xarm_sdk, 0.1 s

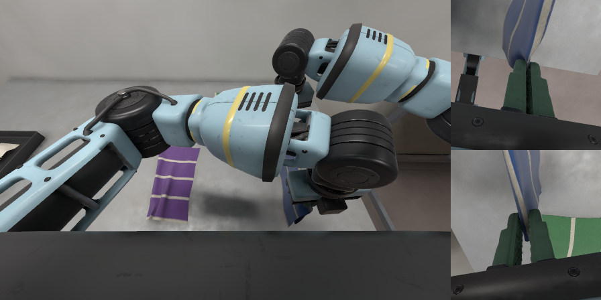R 532 -185 953, -1 -21 -98, -3 98 -21, 10. L 290 -189 954, 1 -20 -98, 3 -98 20, 3. Base. Head 0 55. Camera 182 0 1309, 57 0 -82, 0 -100 0
right.set_servo_cartesian([532.5, -185.0, 952.8, -167.9, -0.7, -178.2])
right.set_gripper_position(77)
left.set_servo_cartesian([290.3, -189.5, 954.2, 168.7, -0.3, 2.0])
left.set_gripper_position(22)
base.move(0.0, 0.0, 0.0)
head.move(-0.1, 55.0)

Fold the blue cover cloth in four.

right.set_servo_cartesian([532.8, -185.0, 952.8, -167.9, -0.6, -178.2])
right.set_gripper_position(45)
left.set_servo_cartesian([289.9, -189.5, 954.2, 168.6, -0.3, 2.0])
left.set_gripper_position(40)
base.move(0.0, 0.1, 0.0)
head.move(0.0, 55.0)
